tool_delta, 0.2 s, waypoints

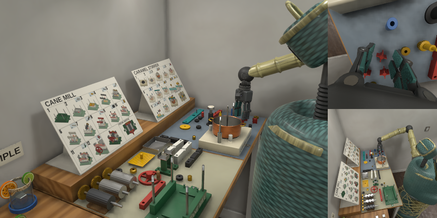R 421 574 1447, -6 100 -4, -54 0 84, 48. Base. Camera 632, -1 34 94, 100 3 0

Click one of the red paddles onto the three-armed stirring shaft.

R501500512501500499500 B500500500
